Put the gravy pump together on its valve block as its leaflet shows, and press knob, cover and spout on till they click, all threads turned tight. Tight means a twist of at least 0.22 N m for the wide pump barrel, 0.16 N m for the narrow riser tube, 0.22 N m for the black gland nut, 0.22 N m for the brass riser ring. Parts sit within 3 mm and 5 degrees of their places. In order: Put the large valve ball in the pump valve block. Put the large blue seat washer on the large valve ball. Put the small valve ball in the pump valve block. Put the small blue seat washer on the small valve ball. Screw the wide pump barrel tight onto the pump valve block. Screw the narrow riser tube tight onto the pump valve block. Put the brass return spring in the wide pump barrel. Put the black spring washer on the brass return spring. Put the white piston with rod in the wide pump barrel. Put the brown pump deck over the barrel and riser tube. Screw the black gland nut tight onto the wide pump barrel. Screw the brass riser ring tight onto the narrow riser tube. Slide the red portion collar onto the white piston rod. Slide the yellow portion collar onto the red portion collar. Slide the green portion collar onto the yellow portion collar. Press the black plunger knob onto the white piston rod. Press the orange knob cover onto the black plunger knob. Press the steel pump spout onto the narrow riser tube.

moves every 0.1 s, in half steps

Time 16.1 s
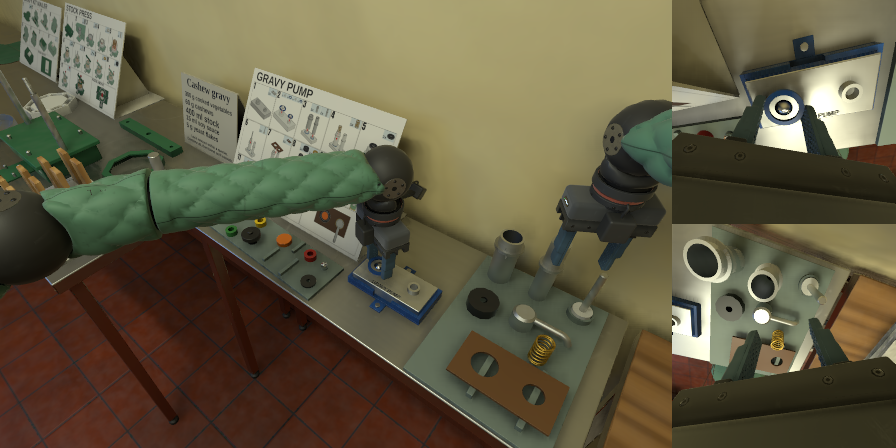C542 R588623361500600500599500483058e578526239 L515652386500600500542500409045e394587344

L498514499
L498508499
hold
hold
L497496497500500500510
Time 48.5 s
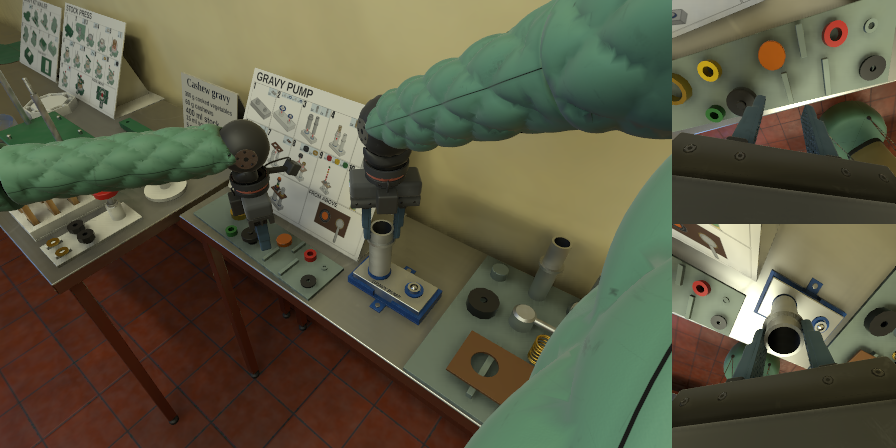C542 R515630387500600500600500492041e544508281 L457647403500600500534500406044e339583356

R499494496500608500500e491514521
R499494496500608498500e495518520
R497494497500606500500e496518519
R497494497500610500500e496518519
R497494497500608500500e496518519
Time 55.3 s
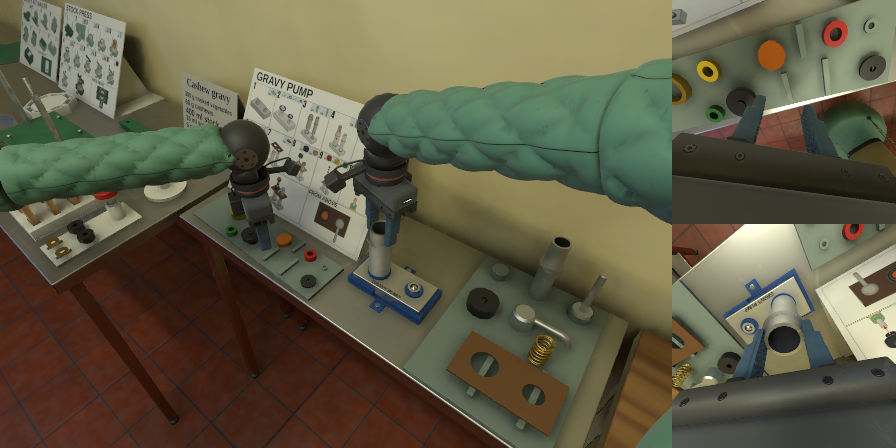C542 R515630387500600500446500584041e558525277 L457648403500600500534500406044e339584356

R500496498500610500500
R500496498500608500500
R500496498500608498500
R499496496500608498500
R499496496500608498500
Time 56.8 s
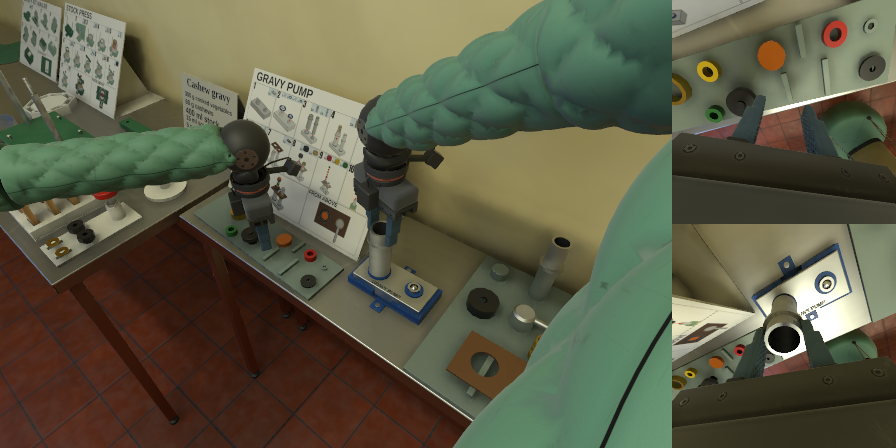C542 R515630387500600500546500411041e544507281 L457648403500600500534500406044e339584356

R497494497500608500500e496520519
R497494497500610500500e496520519
R497494497500608500500e496520519
R497494497500598500500e506528517
R497494497500586500500e522544513
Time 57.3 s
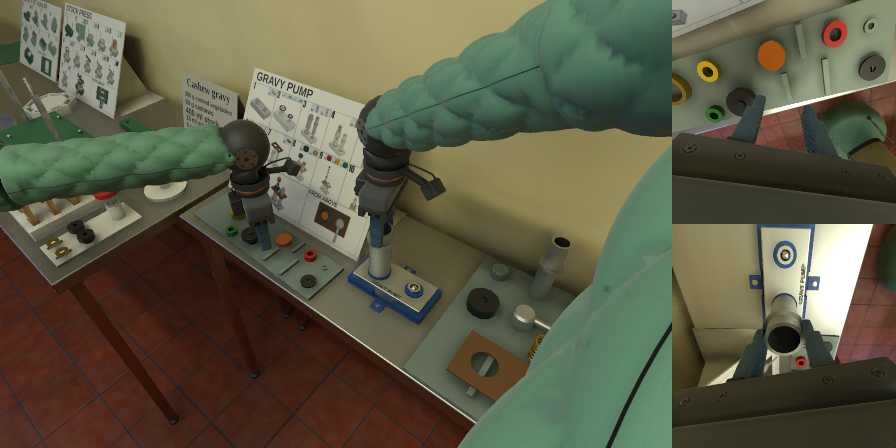C542 R515630387500600500449500414041e544508281 L457648403500600500534500406044e339584356

R497494497500560500500e523544511
hold
R498492499500504500500
hold
hold
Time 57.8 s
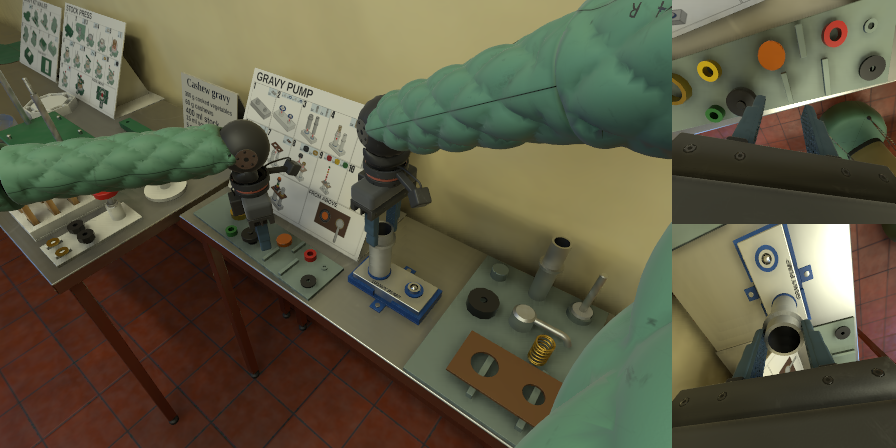C542 R515630386500600500428500430041e548511280 L457648403500600500534500406044e338584356

hold
hold
R498490499
hold
hold
R498490499500500500510
R498490499500500500508
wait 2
R498500499500484500500
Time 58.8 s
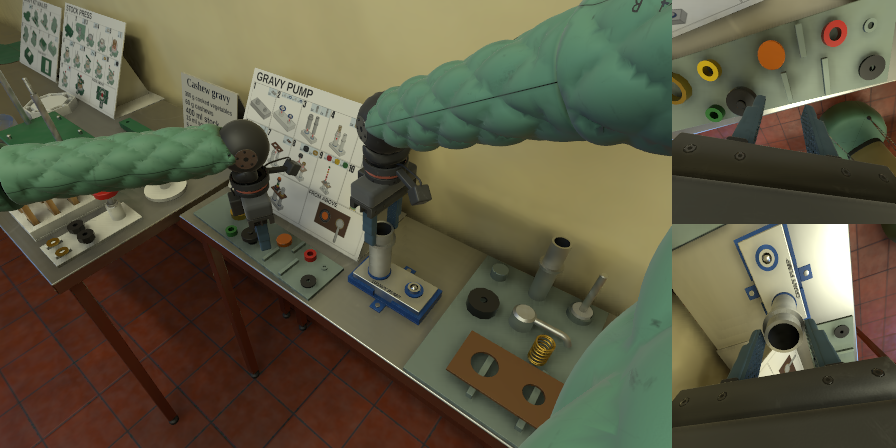C542 R515629387500600500428500430049e548511280 L457647403500600500534500406044e339584356

R498500499500456500500
R499498496500430500500
R499496496500406500500
R497496497500396500500
R498496499500392500500
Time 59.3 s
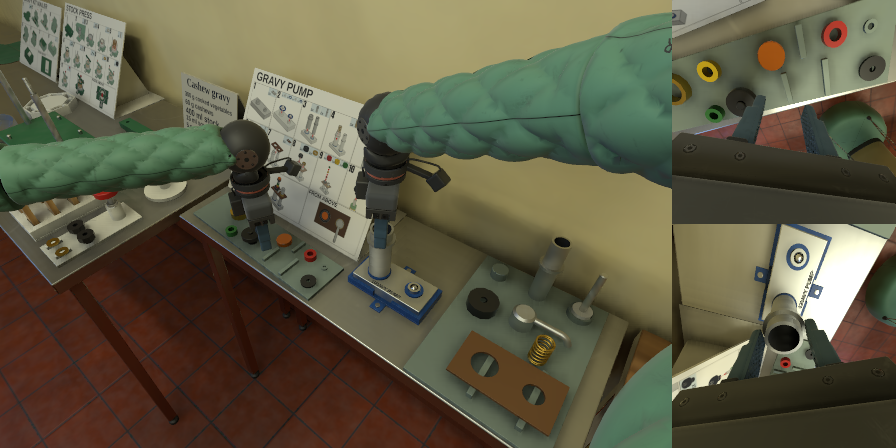C542 R515630386500600500491500400049e554518278 L457648403500600500534500406044e339584356

R498496499500392500500
R498498499500392500500
R498496499500392500500e515548513
R498496499500392500500
R497496497500394500500
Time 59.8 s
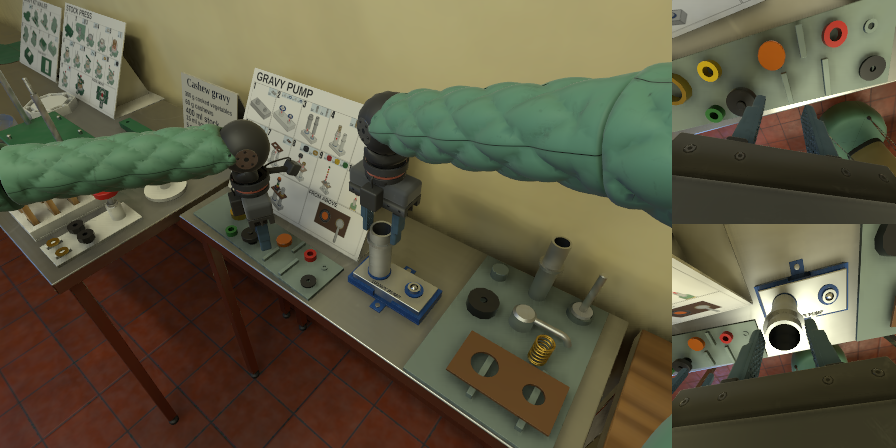C542 R515630387500600500582500443049e560527276 L457648403500600500534500406044e339584356

R497496497500392500500
R498496499500392500500
R498496499500392498500e506540515
R498496499500392498500
R500498498500392500500
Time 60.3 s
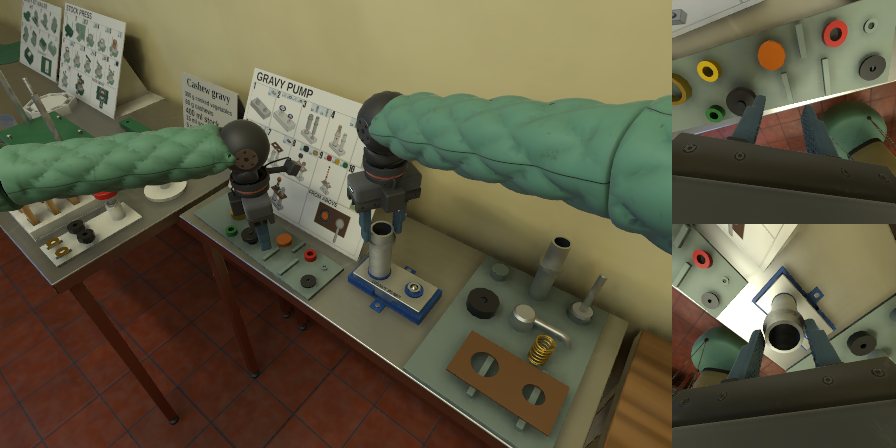C542 R515630387500600500591500542049e564534275 L457648403500600500534500406044e339584356

R498496499500394500500
R497496497500394500500e501532514
R497496497500392500500
R498496499500392500500
R498496499500392500500
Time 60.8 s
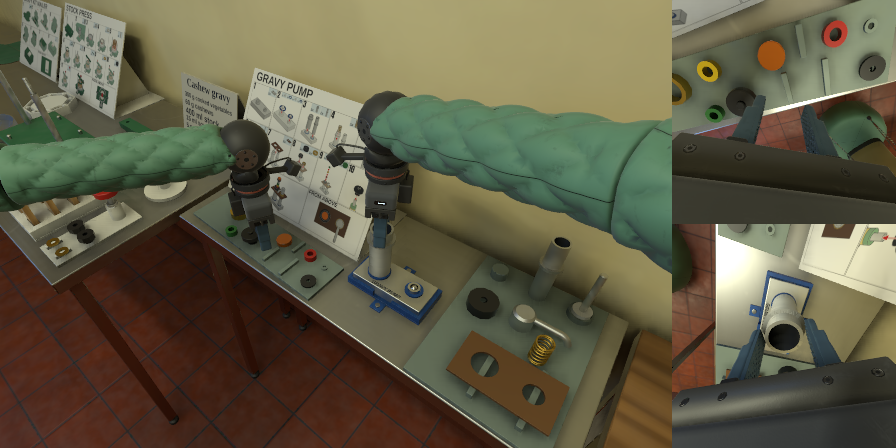C542 R515630387500600500510500599049e566539275 L457648403500600500534500406044e339584356

R498498499500390500500
R498496499500392500500e492510516
R498496499500394500500
R498494499502390500500e492508516
R498496499502392500500
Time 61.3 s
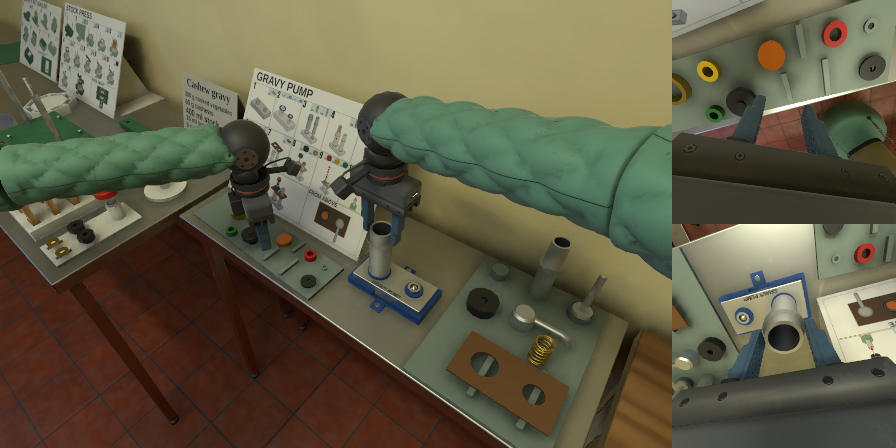C542 R515630387500600500419500558049e566540275 L457648403500600500534500406044e339584356

R498496499500402500500e486496518
R497498497500418500500e473468523
R498494499500444500500e470462522
R498494499500476500500
hold
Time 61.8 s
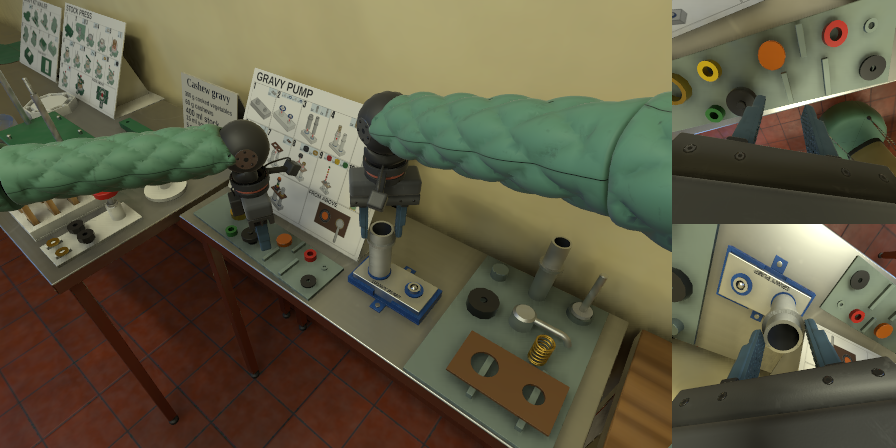C542 R515630387500600500400500498049e563533276 L457648403500600500534500406044e338584356

hold
hold
hold
hold
R497498497
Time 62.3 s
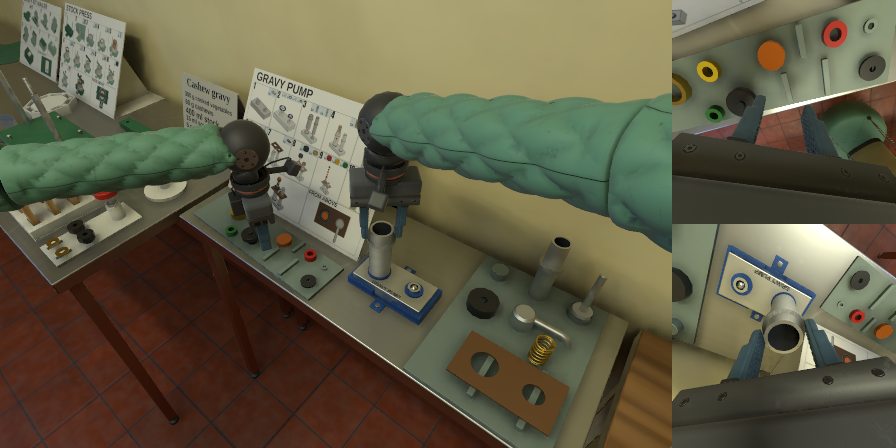C542 R515630387500600500400500498049e563533276 L457648403500600500534500406044e339584356

R497498497
hold
hold
R498496499500500500460
R498496499500500500460
R498496499500500498460
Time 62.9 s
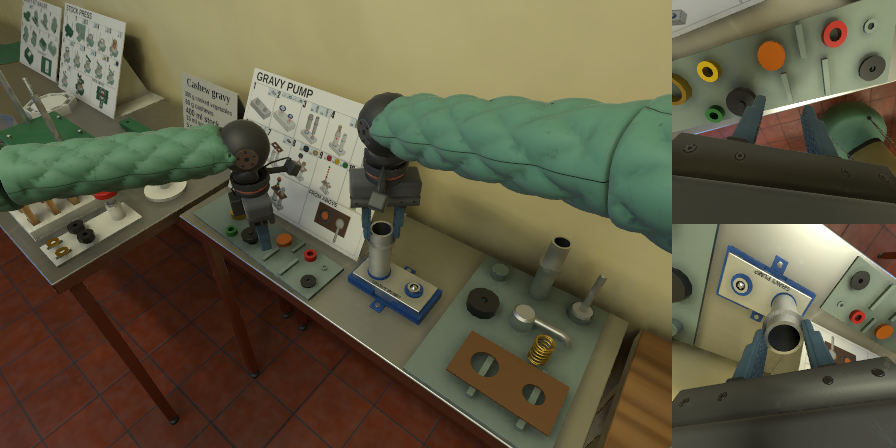C542 R515630387500600500400500498041e563533276 L457648403500600500534500406044e339584356

R497496497500500500490
R497496497500506500490
R497496497500518500490
R497496497500546500500
R497496497500580500500
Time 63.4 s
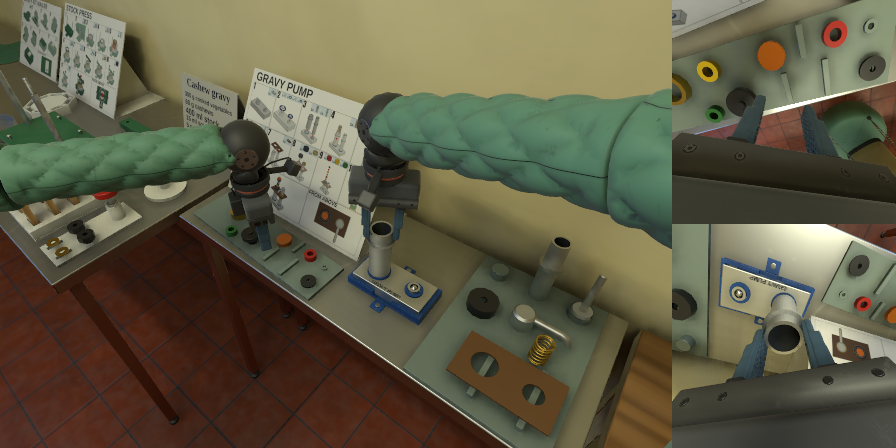C542 R515630387500600500403500524041e563532276 L457648403500600500534500406044e339584356

R497496497500602500500
R497496497500610498500
R497496497500608498500
R497496497500608498500
R497496497500608498500
